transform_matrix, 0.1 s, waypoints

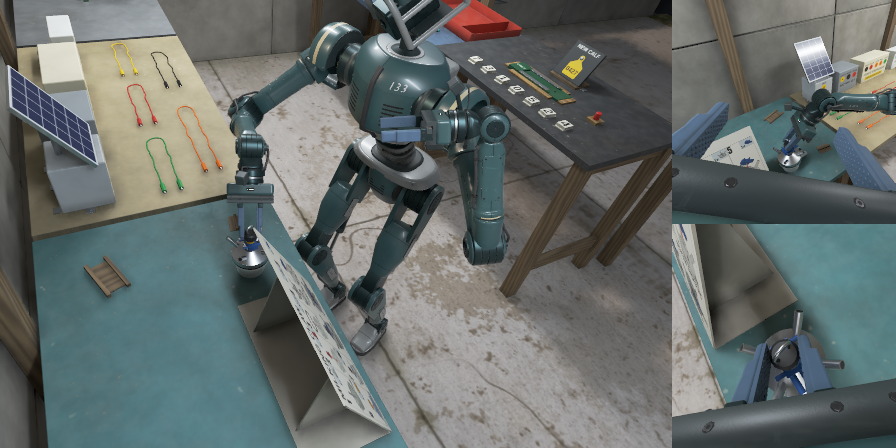R 545 1 136, 42 49 -76, 77 -64 1, 29. L 351 198 466, 64 -74 -21, -76 -56 -33, 110. Base. Camera 1056 637 983, -57 -43 -70, -68 72 12
right matrix: 0.481 0.772 0.415 0.545 0.594 -0.635 0.493 0.001 0.645 0.009 -0.764 0.136; gripper: 0.029
left matrix: -0.131 -0.758 0.639 0.351 -0.370 -0.561 -0.741 0.198 0.920 -0.333 -0.207 0.466; gripper: 0.110
base: 0.000 0.000 0.000

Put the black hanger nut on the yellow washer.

right matrix: 0.482 0.772 0.414 0.545 0.594 -0.636 0.493 0.002 0.644 0.008 -0.765 0.135; gripper: 0.041
left matrix: -0.130 -0.758 0.639 0.351 -0.370 -0.561 -0.741 0.198 0.920 -0.333 -0.207 0.465
